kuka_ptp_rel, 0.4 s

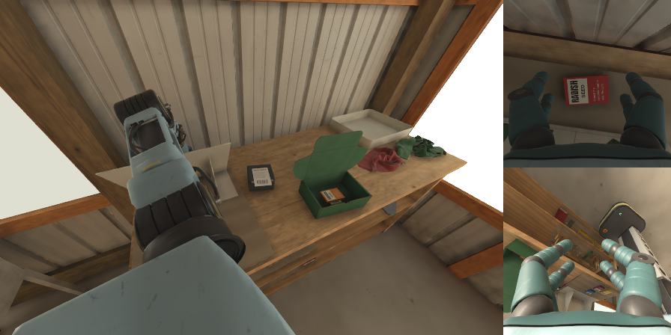R joints 99 56 -88 104 -73 87 16, 463 -180 1117, -2 25 -97, -84 -53 -12, 40, tips 18 -28 131, 19 28 131, -19 28 131, -19 -28 131. L joints 8 107 -84 59 -31 27 -64, 116 838 928, -1 39 -92, 100 3 0, 107, tips 19 62 131, 19 -61 131, -19 -61 131, -19 61 131. Torso joints 770. Base. Head 60 42. Camera 94 74 1477, 37 64 -67, 87 -50 0

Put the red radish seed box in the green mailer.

R: PTP_REL {A1 0.02, A2 -0.07, A3 0.00, A4 -0.01, A5 -0.01, A6 0.01, A7 0.06}
R: GRIP(39.9)
L: PTP_REL {A1 -0.60, A2 -6.68, A3 0.45, A4 -6.82, A5 -0.40, A6 0.18, A7 0.77}
L: GRIP(107.1)
